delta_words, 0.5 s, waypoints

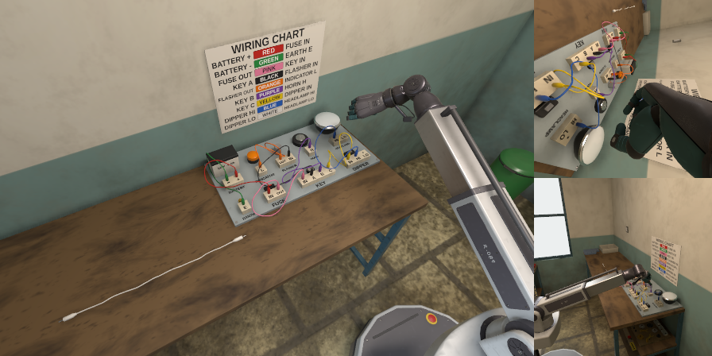R 315 633 839, -22 74 63, -94 2 -35, 5, tips 18 31 104, 18 65 105, 7 36 87, -8 31 78, -18 32 70. Base. Camera 841, -2 76 65, 100 3 0

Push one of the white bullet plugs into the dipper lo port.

R right 12 up 11 near 30 tipnear 4 cw 3 tipright 1t500500500i499500500m500500500r500500500l500500500
